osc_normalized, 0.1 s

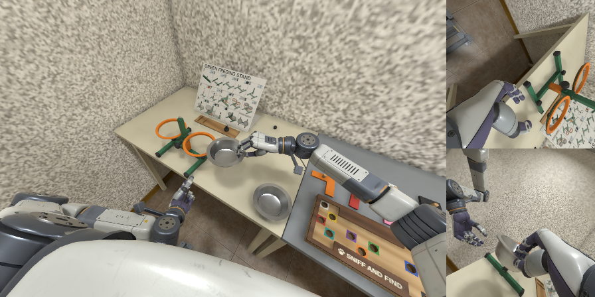R 499 61 1035, -7 68 -73, -7 73 68, 1, tips 15 38 124, 23 54 126, 7 54 125, -10 43 56, -22 41 51. L 370 237 944, 100 -9 0, -4 -42 91, 46, tips 15 -17 125, 24 -77 126, 7 -77 125, -9 -40 66, -22 -39 60. Base. Head 17 50. Camera 124 22 1499, 62 19 -76, 29 -96 0

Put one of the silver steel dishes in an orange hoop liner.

[0.025, 0.062, 0.121, 0.004, 0.001, -0.008, 1.00, 0.000, 0.000, 0.000, 0.000, 0.000, 0.000, 0.000, 0.000, 0.000, 0.000, 0.000, 0.000, 0.000, 0.000, 0.000, 0.000, 0.000, 0.000, 0.000, 0.000, 0.000, 0.05, 0.000, 0.000, 0.000, 0.000, 0.000, 0.000, 0.000, 0.000, 0.000, 0.000, 0.000, 0.000, 0.000, 0.000, 0.000, 0.000, 0.000, 0.000, 0.000, 0.000]
